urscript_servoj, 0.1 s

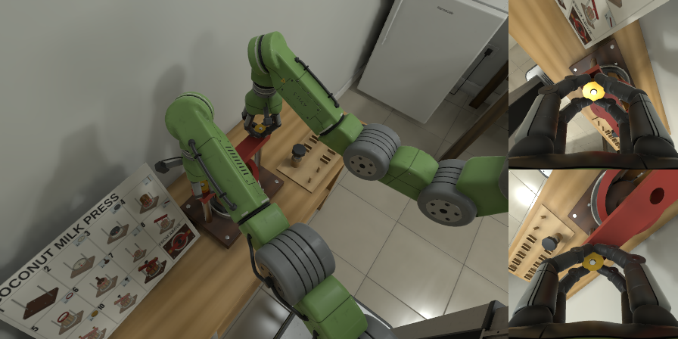R joints -2 22 53 43 106 163 63, 604 -178 247, 0 0 -100, 70 71 0, 0, tips 19 -6 143, 18 8 144, -18 12 145, -18 -12 145. L joints -15 24 68 14 129 137 -69, 602 56 246, 0 0 -100, 84 -54 0, 4, tips 20 9 144, 18 -11 145, -18 -6 143, -18 8 144. Torso joints 726. Base. Camera 293 300 928, 30 -45 -84, -78 -62 5
servoj([-0.0385, 0.3822, 0.9246, 0.7574, 1.8543, 2.8507, 1.0988]) # right
rq_move(255) # right
set_thumb([0.019, -0.006, 0.143]) # right
set_index([0.018, 0.008, 0.144]) # right
set_middle([-0.018, 0.012, 0.145]) # right
set_ring([-0.018, -0.012, 0.145]) # right
servoj([-0.2640, 0.4264, 1.1919, 0.2529, 2.2453, 2.3845, -1.1998]) # left
rq_move(247) # left
set_thumb([0.020, 0.009, 0.144]) # left
set_index([0.018, -0.011, 0.145]) # left
set_middle([-0.018, -0.006, 0.143]) # left
set_ring([-0.018, 0.008, 0.144]) # left
set_torso([0.726])
set_base([0.000, 0.000, 0.0000])

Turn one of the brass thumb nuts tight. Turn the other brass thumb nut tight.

servoj([-0.0376, 0.3915, 0.8993, 0.7797, 1.8216, 2.8839, 1.5632]) # right
set_thumb([0.018, 0.001, 0.139]) # right
set_index([0.018, -0.009, 0.136]) # right
set_middle([-0.018, -0.008, 0.136]) # right
set_ring([-0.018, 0.007, 0.136]) # right
servoj([-0.2620, 0.4296, 1.2086, 0.2208, 2.2575, 2.3654, -1.6858]) # left
rq_move(255) # left
set_thumb([0.019, -0.002, 0.139]) # left
set_index([0.018, 0.008, 0.135]) # left
set_middle([-0.018, 0.008, 0.136]) # left
set_ring([-0.018, -0.009, 0.135]) # left
set_torso([0.728])
